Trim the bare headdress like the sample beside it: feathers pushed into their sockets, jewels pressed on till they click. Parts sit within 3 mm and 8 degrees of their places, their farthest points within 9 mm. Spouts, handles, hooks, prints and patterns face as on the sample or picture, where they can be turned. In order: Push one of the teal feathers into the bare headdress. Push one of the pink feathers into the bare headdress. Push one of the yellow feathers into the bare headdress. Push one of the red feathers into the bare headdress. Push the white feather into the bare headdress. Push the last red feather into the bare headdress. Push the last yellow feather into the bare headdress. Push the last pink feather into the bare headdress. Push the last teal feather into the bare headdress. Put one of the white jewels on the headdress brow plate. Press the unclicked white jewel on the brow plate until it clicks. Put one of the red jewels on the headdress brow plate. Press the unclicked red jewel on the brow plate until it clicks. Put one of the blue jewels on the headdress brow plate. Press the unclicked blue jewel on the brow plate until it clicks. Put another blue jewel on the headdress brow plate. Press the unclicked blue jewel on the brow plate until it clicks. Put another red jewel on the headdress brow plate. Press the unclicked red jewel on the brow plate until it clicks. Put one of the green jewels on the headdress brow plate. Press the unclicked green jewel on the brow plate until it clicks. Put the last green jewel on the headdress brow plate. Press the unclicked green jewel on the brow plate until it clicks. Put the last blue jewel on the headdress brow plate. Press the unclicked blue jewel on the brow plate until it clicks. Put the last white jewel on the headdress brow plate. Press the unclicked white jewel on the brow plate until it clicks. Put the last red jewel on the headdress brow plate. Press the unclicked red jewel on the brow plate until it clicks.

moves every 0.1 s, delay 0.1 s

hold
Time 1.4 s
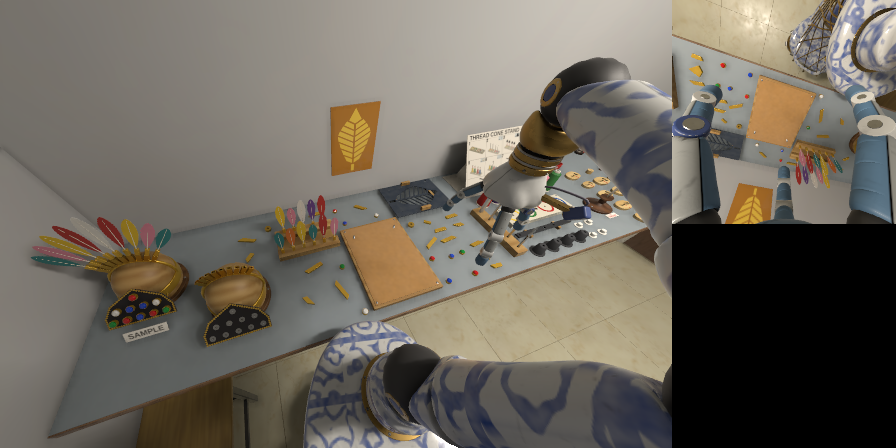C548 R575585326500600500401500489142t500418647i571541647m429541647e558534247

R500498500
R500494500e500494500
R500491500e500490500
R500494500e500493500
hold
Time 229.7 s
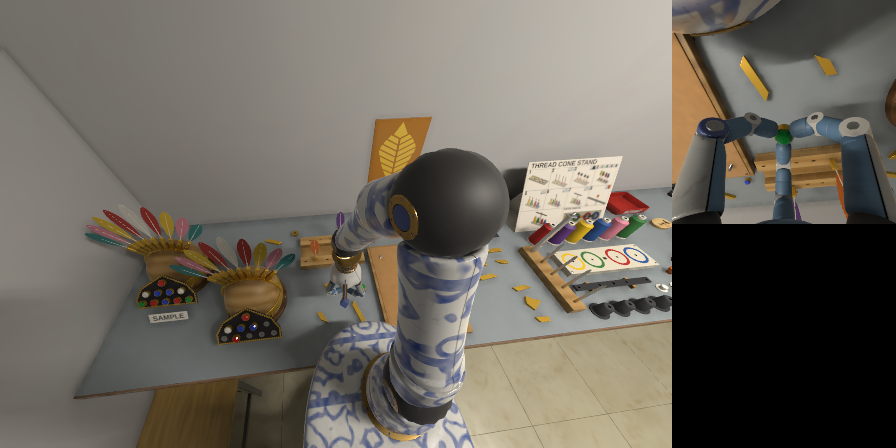C548 R505663328501600502417500556016t500484632i514507631m486508631e525532287

R449499478506499501500
R450500477507499501500
R451501477508499502500
R451501476510498502500e473503481
R452501476513497501500e469505475
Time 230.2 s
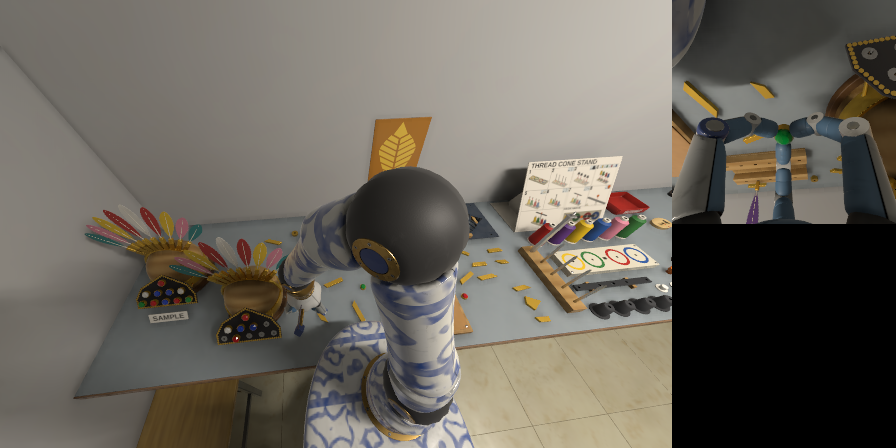C548 R477663316500599515416492553016t500484632i514507631m486508631e514533281

R452502474516497501500
R454503475517497501500
R454503475518497501500
R453504475518497502500
R453506474518497502500
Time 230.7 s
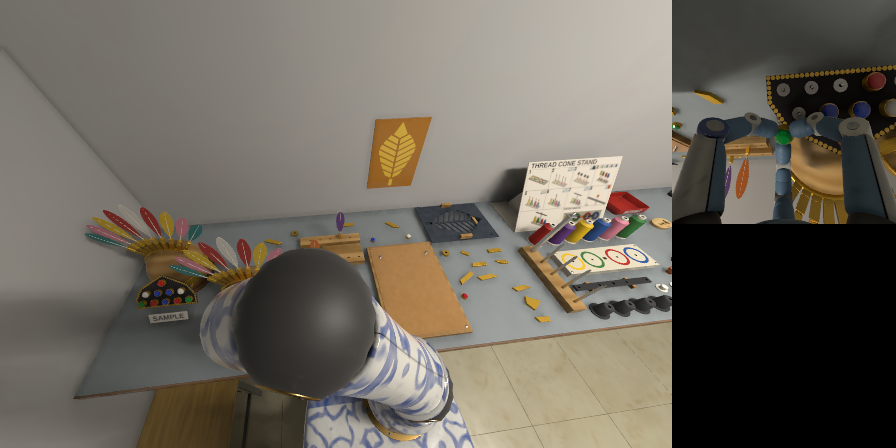C548 R451665304498589545413477543016t500484632i514507631m486508631e495538264

R454508475518497501500
R455509475518497501500
R457510477518497501500
R462510481516497501500e474536474
R471510488512497501500e479529487
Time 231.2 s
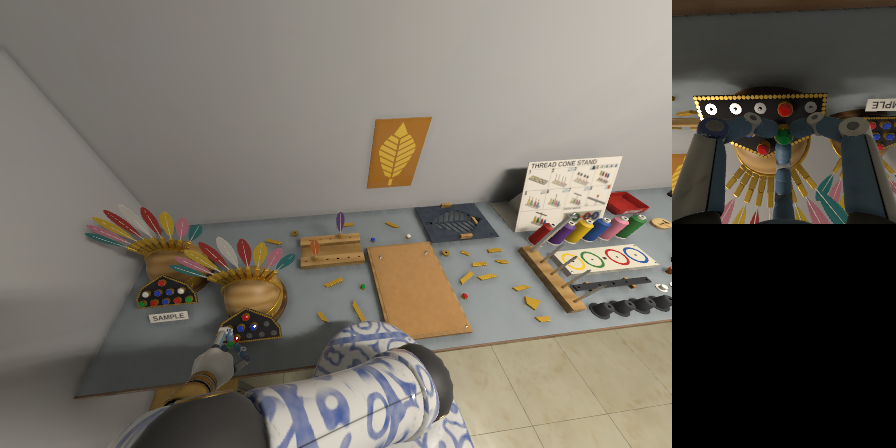C548 R427669292494569572411464527016t500484632i514507631m486508631e476555244

R483508496507498501500
R492505500
R498502501501499500500
R500500501
hold
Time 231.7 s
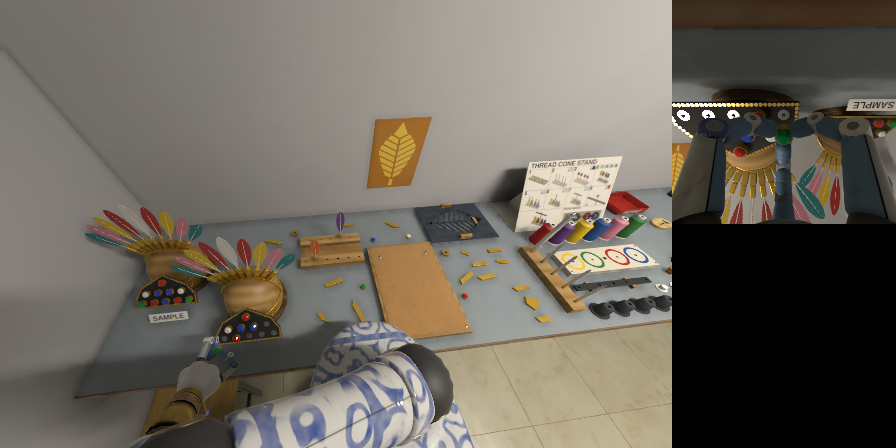C548 R420672290492561579411461521016t500484632i514507631m486508631e469565239

hold
R500503504
R500506509
R499509513
R499510514
R499509512
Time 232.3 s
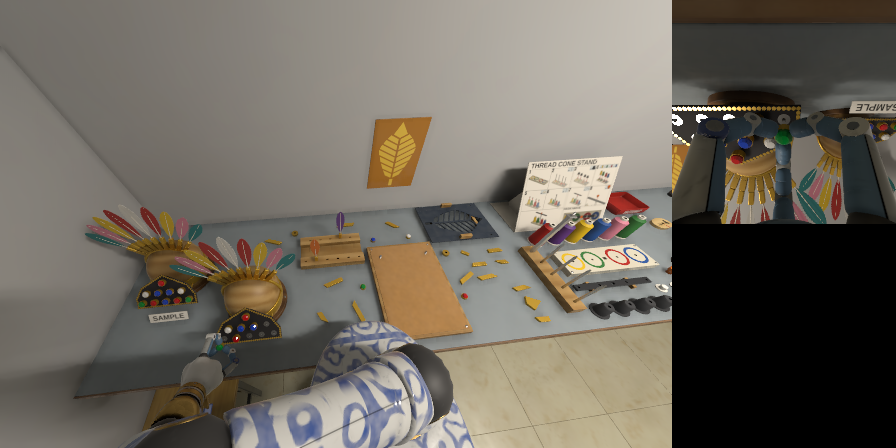C548 R419674293492561579411461521016t500484632i514507631m486508631e468567240

R499506509
R500503505
R500502503
hold
hold
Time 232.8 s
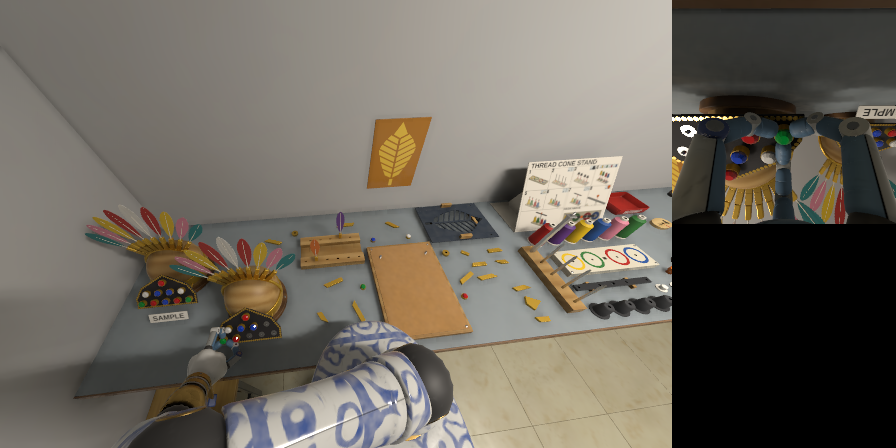C548 R419677298492561578411461521016t500484632i514507631m486508631e466569241

Rt500504498i495497498m505496497
Rt500501499i498499499m502499499
R500500500t500499500i501500500m499500500
Rt500499500i501501500m499501500
Rt500498500i501501500m499501500
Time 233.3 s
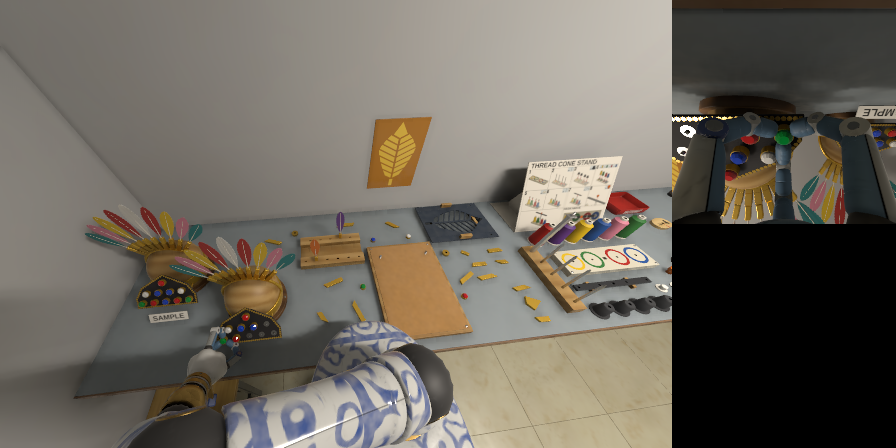C548 R419677298492561578411461521018t500483632i515508632m485508632e466569241

Rt500497500i502501500m498501500
hold
hold
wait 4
R501499500
R501497497
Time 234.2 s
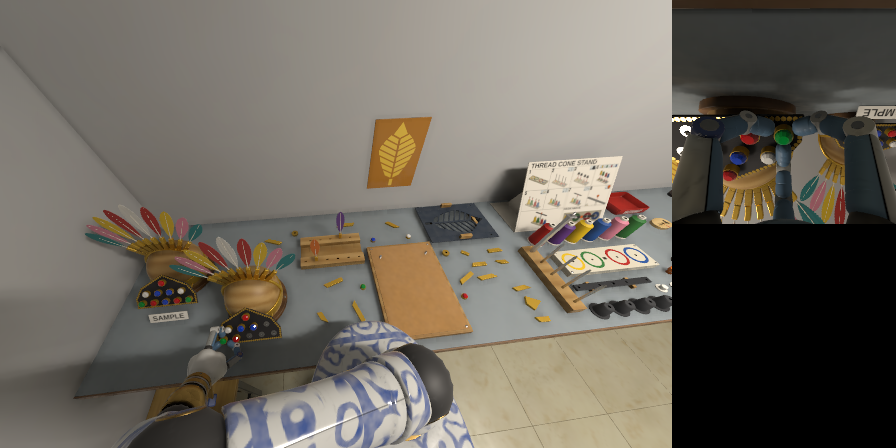C548 R419678298492561578411461521023t500480632i517509632m483509632e466569241

R501495494
R501494493
R501494493t500499500i501501500m499501500
Rt500499501
R500499499i501501501m499501501
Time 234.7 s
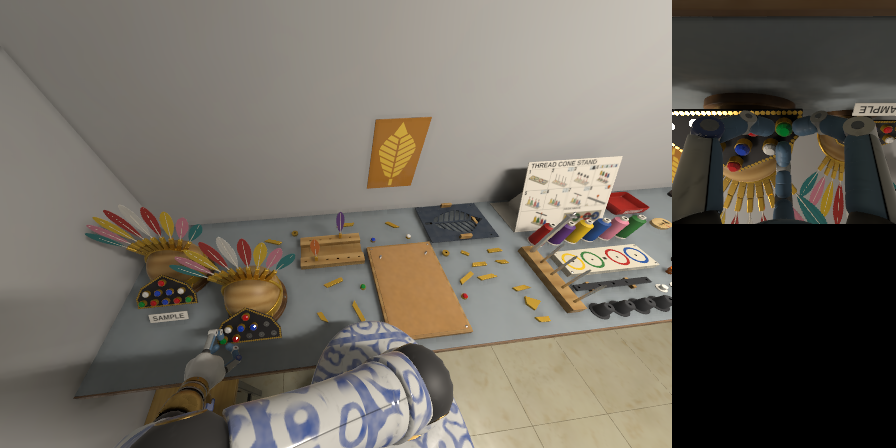C548 R419675295491562578411461521024t500480632i517509632m482510632e467567241

hold
hold
Rt500503500i498499500m502499500
Rt500505500i495498500m505498500
R500500499t500505500m505498500
Rt500504500i495498500m505498500
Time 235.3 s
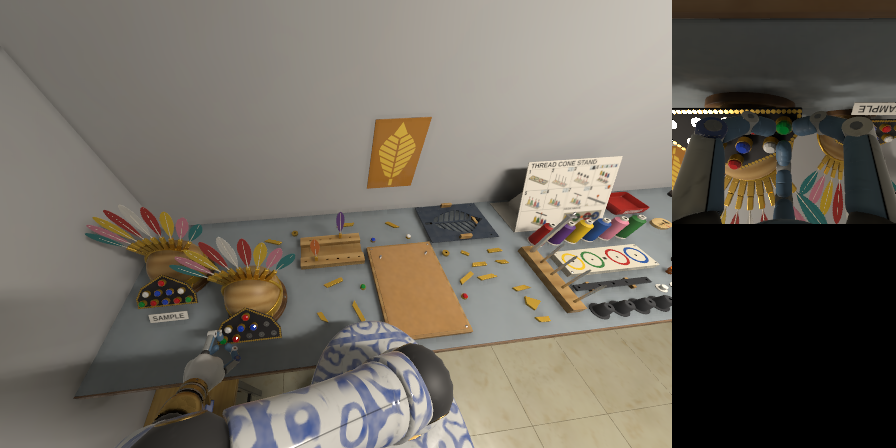C548 R419675294492561578411461521020t500483633i516509633m484509633e467567241

Rt500504500i496498500m504497500
Rt500502498i495497497m505497497
Rt500511492i485491488m515491488
Rt500501499i497498498m503498498
Rt500506496i492495494m509495494
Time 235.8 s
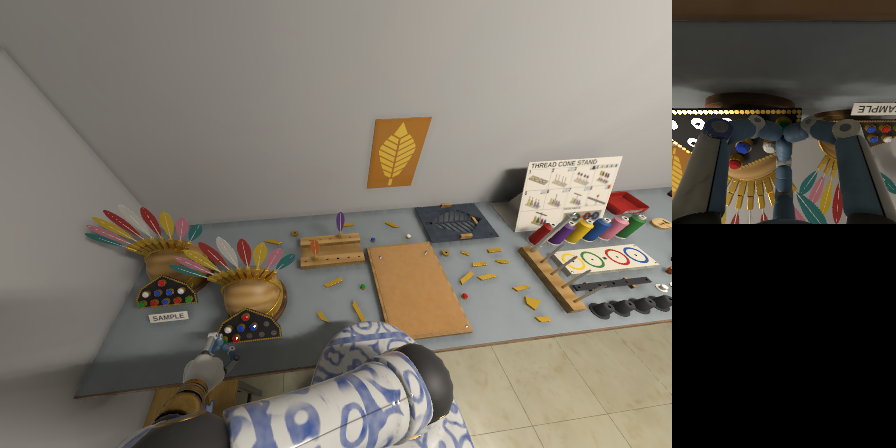C548 R419675294492561578411461521000t500491629i506503628m493503628e467567240

Rt500497504i505503504m496504505
R500501501
R500502503t500497503
R500503505
R500505507
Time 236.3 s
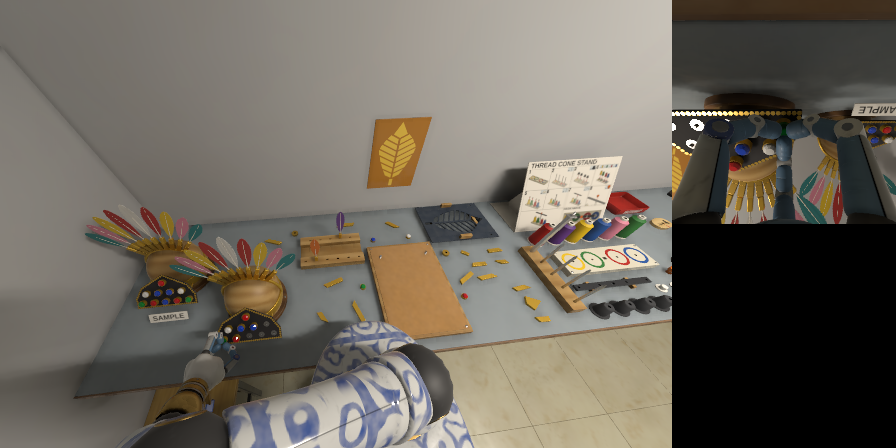C548 R419676295492561578411461521007t500488632i511506632m491506631e467567241

R499507510m498501502
R499508512
R499509514t500500501i499499499m497501503
Rt500502500i495497497m501499502
hold
